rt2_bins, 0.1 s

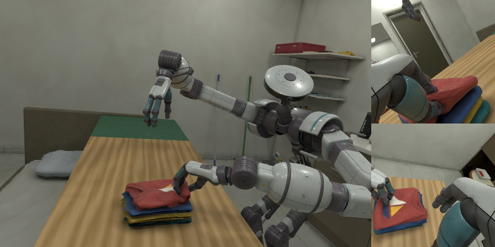R 872 -18 325, -11 -4 -99, 79 60 -11, 100, tips 22 -2 153, 30 118 154, 6 118 154. L 844 172 102, 30 -42 -86, -62 60 -51, 0, tips 26 -46 154, 32 -68 156, 6 -61 155. Base. Camera 1288 917 551, -49 -84 -22, -87 47 11

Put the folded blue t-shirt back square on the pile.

0 128 128 128 128 128 128 41 128 128 128 128 128 128 128 128 128 128 128 128 128 128 128 129 127 156 129 129 106 128 129 111 129 128 128 128
